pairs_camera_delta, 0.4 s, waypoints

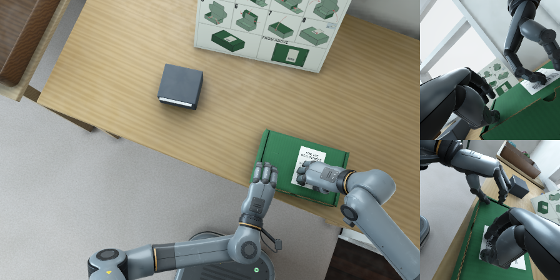R 288 127 1028, 2 28 96, -85 -50 17, 19, tips 17 29 123, 25 65 125, 6 63 123, -14 64 121. L 164 98 1023, 20 -56 81, -19 79 59, 24, tips 17 -27 124, 25 -67 125, 6 -67 124, -14 -67 121. Base. Camera 1888, 0 -16 -99

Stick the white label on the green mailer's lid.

R: position x=+12 y=-33 z=+7 rotation rx=-0.5 ry=+0.2 rz=+0.0 grip=+3 thumb thumb_x=+0 thumb_y=+0 thumb_z=+0 index index_x=+0 index_y=+0 index_z=+0 middle middle_x=+0 middle_y=+6 middle_z=+3 ring ring_x=+0 ring_y=+1 ring_z=+0 | L: position x=+0 y=-1 z=+3 rotation rx=-0.2 ry=-0.1 rz=+0.0 grip=+6 thumb thumb_x=-1 thumb_y=+7 thumb_z=+1 index index_x=+0 index_y=+0 index_z=+0 middle middle_x=+0 middle_y=+0 middle_z=+0 ring ring_x=+0 ring_y=+0 ring_z=+0 | base forward=+0 left=+0 turn_left=+0.0
